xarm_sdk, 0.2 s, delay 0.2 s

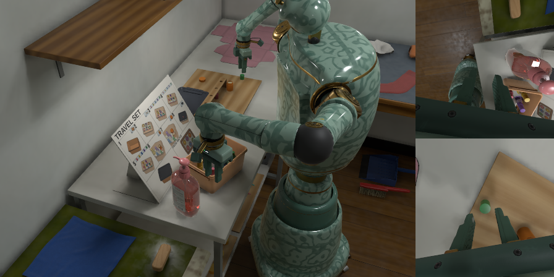R 155 -642 849, 1 1 -100, -17 98 0, 35. L 433 276 1036, -1 0 -100, 62 -78 -1, 28. Base. Camera 556 1162 1898, -10 -77 -63, -99 14 -2
right.set_servo_cartesian([154.7, -641.7, 849.4, 179.8, 0.5, -169.9])
right.set_gripper_position(270)
left.set_servo_cartesian([432.6, 276.4, 1036.2, -179.3, 0.5, 38.6])
left.set_gripper_position(219)
base.move(0.0, 0.0, 0.0)

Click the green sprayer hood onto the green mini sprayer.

right.set_servo_cartesian([154.5, -640.4, 841.2, 179.8, 0.4, -170.0])
left.set_servo_cartesian([432.6, 276.6, 1036.2, -179.3, 0.5, 38.6])
base.move(0.1, 0.2, 0.0)
